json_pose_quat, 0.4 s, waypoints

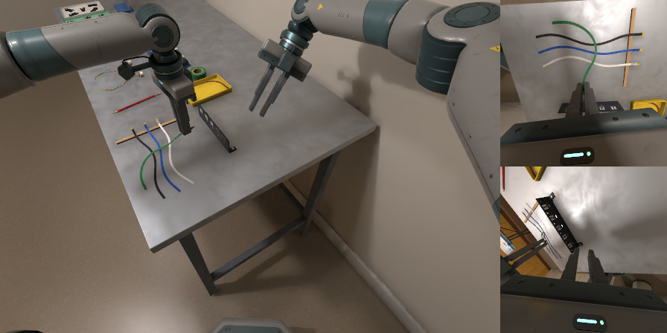R 691 4 103, -37 45 -81, -11 -89 -44, 22. L 632 201 78, 0 0 -100, 76 65 0, 6. Camera 133 4 554, 62 2 -79, 4 -100 0
{"right": {"position": [0.691, 0.004, 0.103], "rotation": [0.235, -0.952, 0.011, 0.197], "gripper": 0.022}, "left": {"position": [0.632, 0.201, 0.078], "rotation": [0.001, -0.417, -0.909, 0.001], "gripper": 0.006}}

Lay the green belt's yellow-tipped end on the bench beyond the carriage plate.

{"right": {"position": [0.705, 0.050, 0.066], "rotation": [0.198, -0.863, 0.339, 0.318]}, "left": {"position": [0.643, 0.155, 0.031], "rotation": [0.000, -0.460, -0.888, 0.000]}}
